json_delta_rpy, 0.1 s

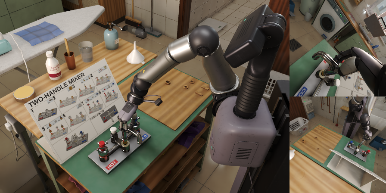R 433 -87 179, -1 0 -100, 62 78 -1, 12, tips 11 26 104, 20 50 105, 4 51 105, -8 36 47. Base. Camera 302 625 1000, 7 -74 -67, -100 -9 -1

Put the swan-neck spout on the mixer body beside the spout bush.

{"arm": {"grip": 0.00}}
